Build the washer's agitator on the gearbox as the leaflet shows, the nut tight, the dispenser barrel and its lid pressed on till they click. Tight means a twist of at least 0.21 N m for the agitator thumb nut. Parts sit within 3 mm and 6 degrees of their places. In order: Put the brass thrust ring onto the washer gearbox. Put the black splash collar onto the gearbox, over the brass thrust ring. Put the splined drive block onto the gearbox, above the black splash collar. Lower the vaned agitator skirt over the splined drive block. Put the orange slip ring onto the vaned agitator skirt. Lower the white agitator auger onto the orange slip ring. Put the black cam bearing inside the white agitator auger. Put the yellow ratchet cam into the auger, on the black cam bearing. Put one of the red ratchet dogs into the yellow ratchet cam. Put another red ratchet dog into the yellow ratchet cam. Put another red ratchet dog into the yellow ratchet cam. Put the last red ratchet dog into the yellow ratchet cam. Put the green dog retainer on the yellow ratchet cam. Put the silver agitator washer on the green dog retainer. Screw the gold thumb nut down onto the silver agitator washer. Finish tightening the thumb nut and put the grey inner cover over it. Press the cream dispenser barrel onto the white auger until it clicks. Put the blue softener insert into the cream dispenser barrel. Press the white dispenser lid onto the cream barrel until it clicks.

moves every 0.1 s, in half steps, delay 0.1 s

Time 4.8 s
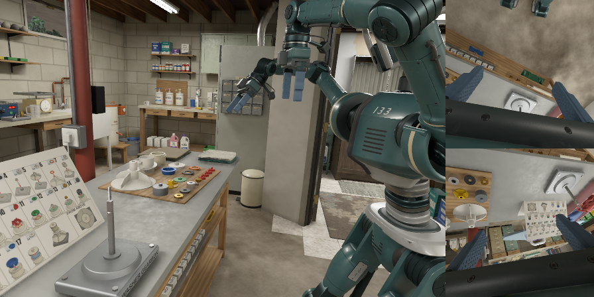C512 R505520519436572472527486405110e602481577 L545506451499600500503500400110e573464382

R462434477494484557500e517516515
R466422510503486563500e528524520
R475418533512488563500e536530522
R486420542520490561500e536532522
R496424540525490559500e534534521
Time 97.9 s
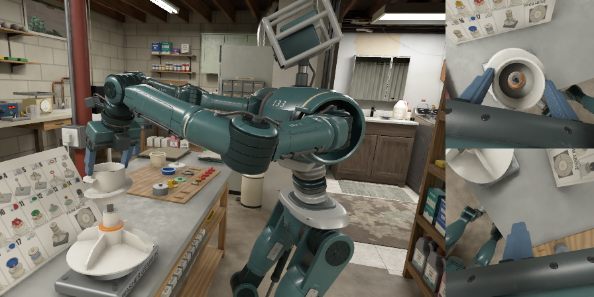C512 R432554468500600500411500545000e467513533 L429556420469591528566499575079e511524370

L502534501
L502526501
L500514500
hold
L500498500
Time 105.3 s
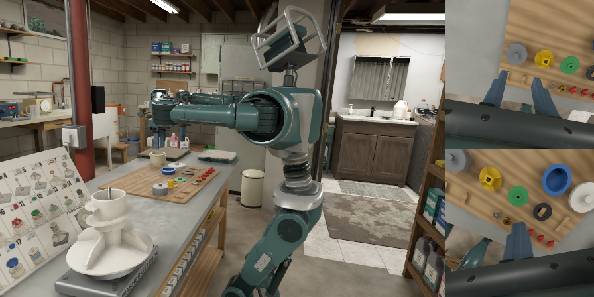C512 R453576606500600500454500589000e524526634 L434574560500600500528500596039e454526489

R521594577500498500500 L534588572
R518596569 L530590561
R516596554 L524592547500498500500
R509580531 L514578527
R504560511 L504556511
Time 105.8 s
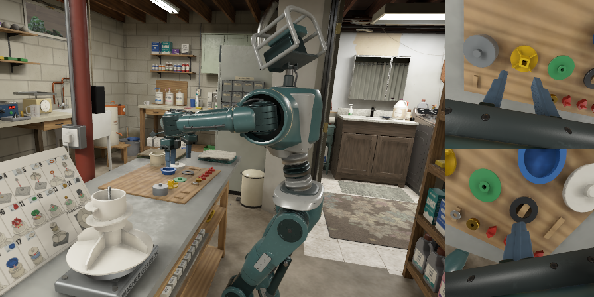C512 R458602624500600500453500588000e530537638 L442599576500600499527501596039e460537504

R500532500 L499528502
hold
L500500500
hold
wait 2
R498516499 L498516499500504500500
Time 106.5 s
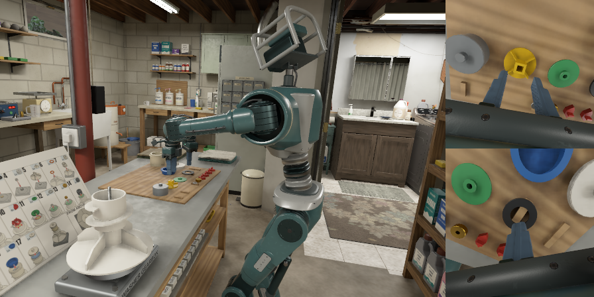C512 R458608625500600500453500588000e530539638 L442604577500600500527500596039e460539505

R496534500 L496534500502506501500
R496544498 L497544501
R498542499 L500542500500502500500
R500536500 L502534501
R500526500 L500524500
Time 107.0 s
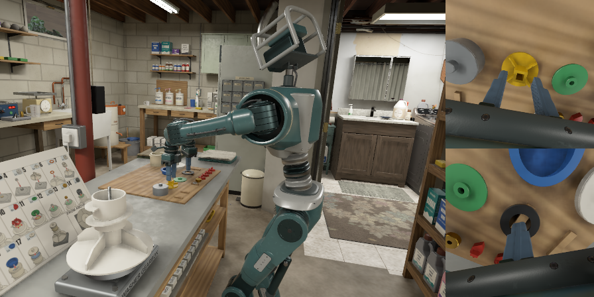C512 R457618625500600500453500588000e529544635 L442614577500600500530500595039e462544506

R500512500 L500514500
hold
hold
hold
R500504500500500500516 L498498499500500500461
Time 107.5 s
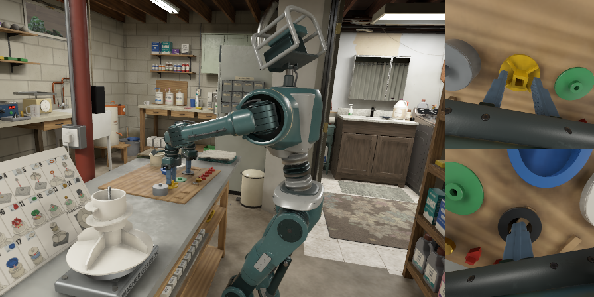C512 R457619625500600500453500588000e529544634 L442616577500600500530500595039e463545506

hold
L500500500
hold
hold
hold
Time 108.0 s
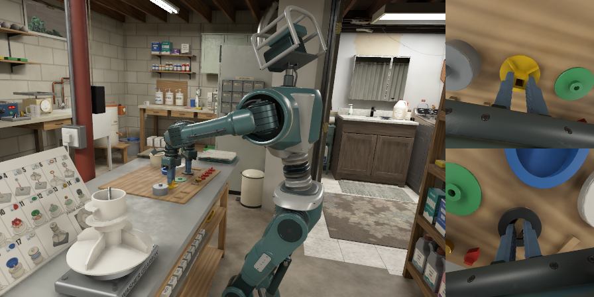C512 R457619625500600500453499588013e528544634 L442616577500600500530500595020e463545506

R503494495 L500490500
R503474495 L500470500
R501442494 L494444495500502500500
R499416484500498500500 L490420484501504498500
R496404462500494500500 L477410465501512498500
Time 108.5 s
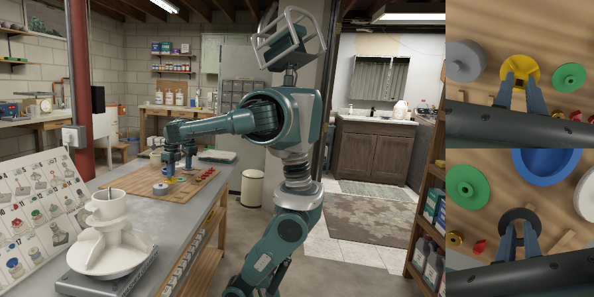C512 R457605622500600500452500588013e529539637 L440602575500600501533499594020e460539503

R495404437500490500500 L460414441500520500500
R494406420500488500500 L449420426500524500500
R494408417500488500500 L447422421498526499500
R494408417498488499500 L448422424498526499500
R494408417498488499500 L448420424500526500500
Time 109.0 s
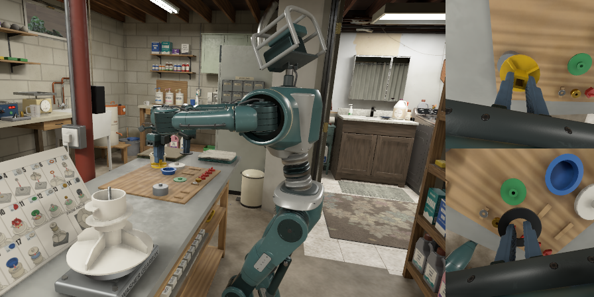C512 R456582603499600500444500583013e524528634 L428582556500600500552500585020e453528485

R494408420500488500500 L448420424500524500500
R495412422501488498500 L448422424500524500500
R496424431500490500500 L448422424498526499500
R497444447500494500500 L449424426498526499500
R497466470498496499500 L457434437500520500500
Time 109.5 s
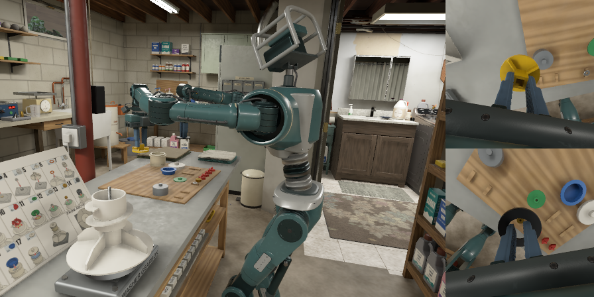C512 R455560583499600501436499577013e516517625 L414560535500600500571500570020e453518472

R499486488 L467452453500516500500
L480472473500510500500
L492488489
hold
R500500500
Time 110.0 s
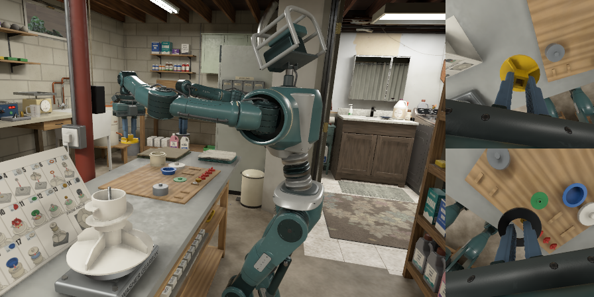C512 R455558582500600500435500576013e515517624 L409553528500600501576500565020e453514469

hold
B500501501
B500504504
B500508509
B499512515
B499516519
B499520523
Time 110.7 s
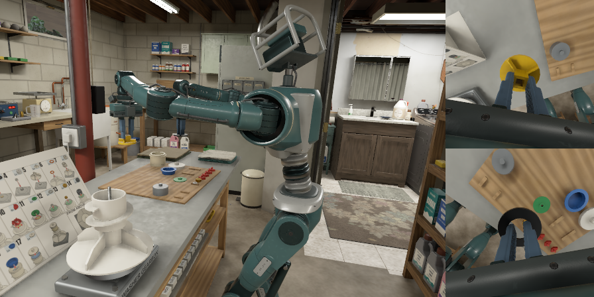C512 R451558574500600500433500574013e509517617 L407553519500600500574500567020e454514460

B499523527
B499526531
B499529534
B498531537
B498533540
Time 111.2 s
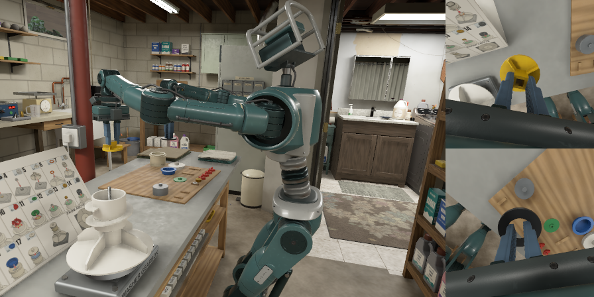C512 R441558548500600500425500566013e493517595 L404553488500600501566500575020e457514433

B498535542
B498536543
B497537544
B497538545
B498538544
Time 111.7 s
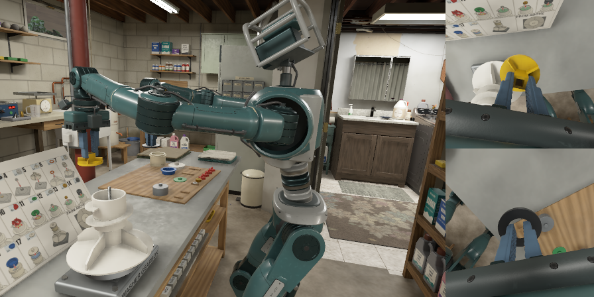C512 R432558508500600500415500552013e475517563 L405553443500600501552500585020e467514397

B498537543
B498536543
B497534541
B498532539
B498530536
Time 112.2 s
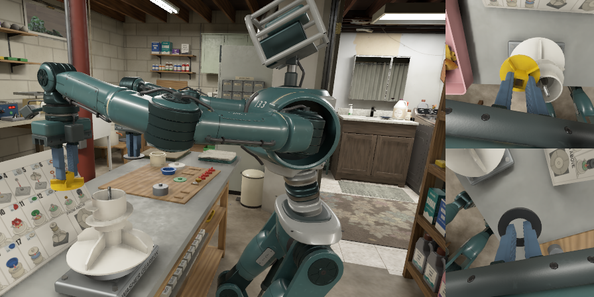C512 R430558464500600500407500536013e463517529 L415553395500600501536499593020e482514364

B499528533
B499525529
B499522526
B499518522
B499514517
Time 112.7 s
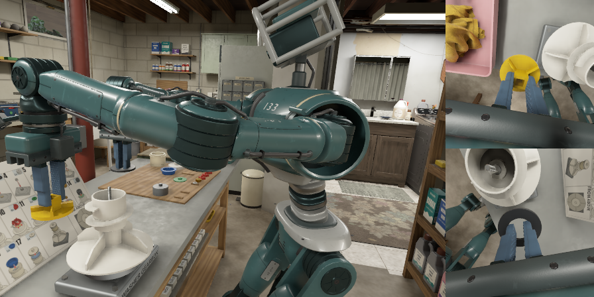C512 R432558439500600500404500527013e459517506 L424553369500600501527499596020e495514343

B500510512
B500507508
hold
hold
hold
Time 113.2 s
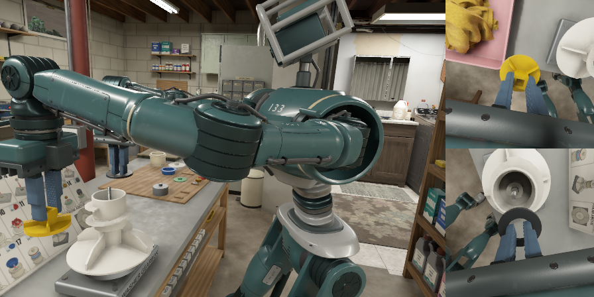C512 R433558430500600500403500524013e458517500 L428553360500600501524499597020e499514339

hold
hold
hold
hold
R494502479
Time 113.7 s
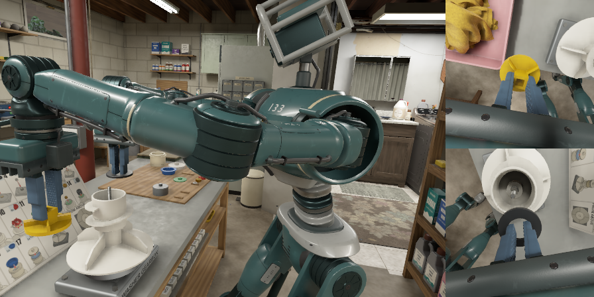C512 R433558431500600500403500524013e458517500 L428553361500600500524500597020e499514339

R490502457
R488504447
R488508452
R492520471
R498530490
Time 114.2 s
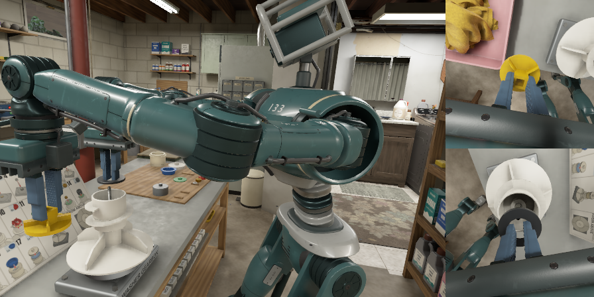C512 R431560420500600500403500524013e459517488 L428553361500600500524500597020e499514339

R499536497
R500536500
R500532500
R500524500
R500514500
